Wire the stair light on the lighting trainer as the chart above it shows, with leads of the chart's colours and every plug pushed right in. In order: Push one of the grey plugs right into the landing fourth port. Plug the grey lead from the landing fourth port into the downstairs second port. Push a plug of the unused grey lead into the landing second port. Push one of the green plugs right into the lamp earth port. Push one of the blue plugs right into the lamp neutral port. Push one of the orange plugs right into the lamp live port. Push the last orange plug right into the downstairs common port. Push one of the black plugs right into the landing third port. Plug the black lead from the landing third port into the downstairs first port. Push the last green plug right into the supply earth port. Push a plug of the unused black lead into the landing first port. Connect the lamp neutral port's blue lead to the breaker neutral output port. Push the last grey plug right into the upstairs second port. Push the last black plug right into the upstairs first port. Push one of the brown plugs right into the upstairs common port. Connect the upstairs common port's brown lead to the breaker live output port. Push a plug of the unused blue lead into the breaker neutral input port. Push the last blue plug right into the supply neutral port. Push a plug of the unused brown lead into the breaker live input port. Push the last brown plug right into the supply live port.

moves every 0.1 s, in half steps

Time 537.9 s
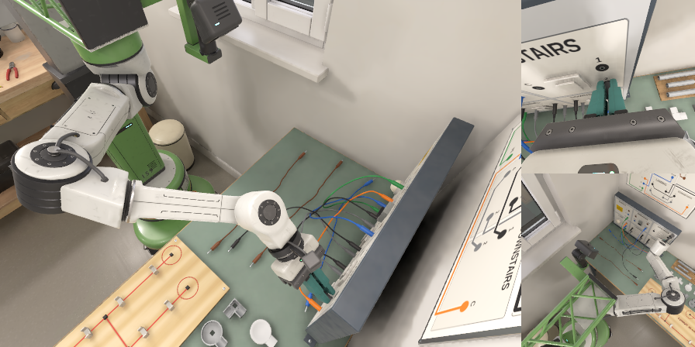C554 R534650280558565451435500424010e418587313

R500498500499500498513
hold
hold
hold
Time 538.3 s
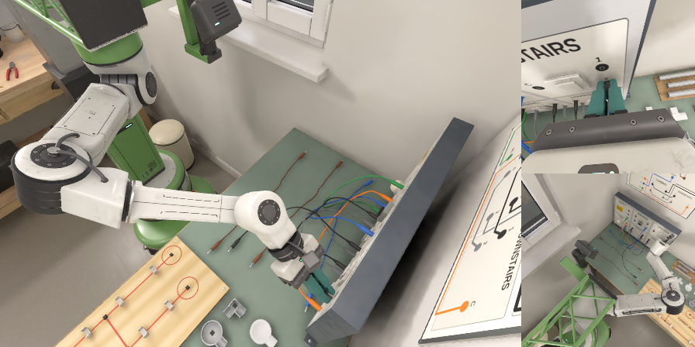C554 R534650280558565450435500424011e418587313

hold
hold
R494496505
R486486512
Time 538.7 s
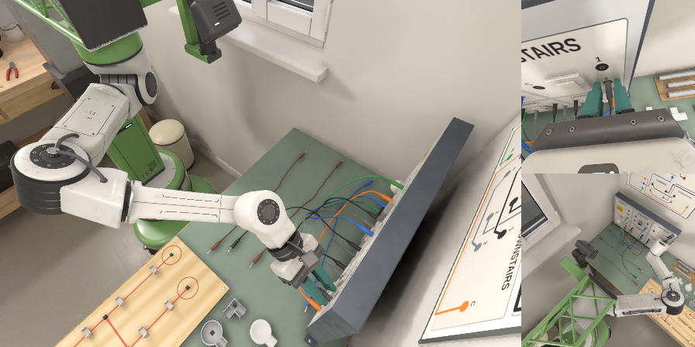C554 R533650281558564450435500424023e417587313

R472476526
R453470547
R439486564500508500500
R435520578500522500500
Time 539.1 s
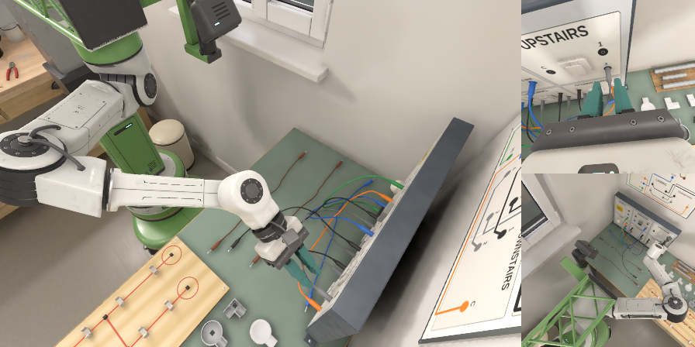C554 R524645290557564449433500426023e409582314

R436552583500538500500e512524493
R436566583500552500500
R439572580501562502500
R441578579501566502500
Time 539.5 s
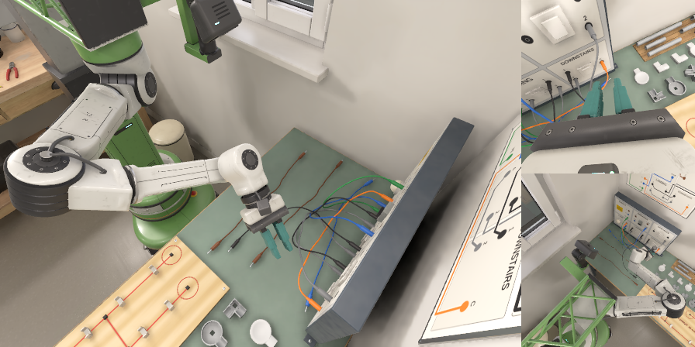C554 R511658307537564433412501452023e417590312

R441580579500568503500
R441580579500568503500e618560516
R441582579500568503500e629522532
R440582577498568501500e628506544
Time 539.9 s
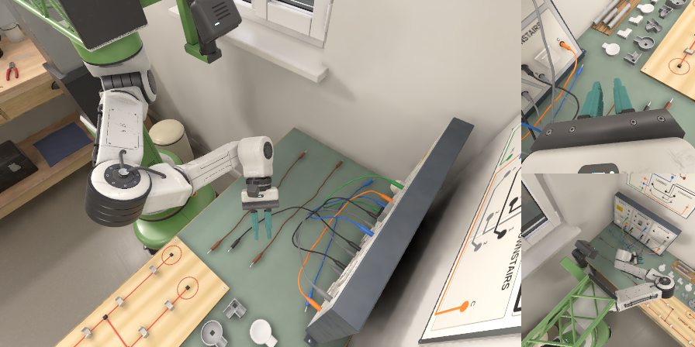C554 R499674323501565424400500499023e440601315

R440582572498570501500e615506547
R441582563500570503500e596512545
R448576549501564502500e573510540
R457568533500554500500e551512530
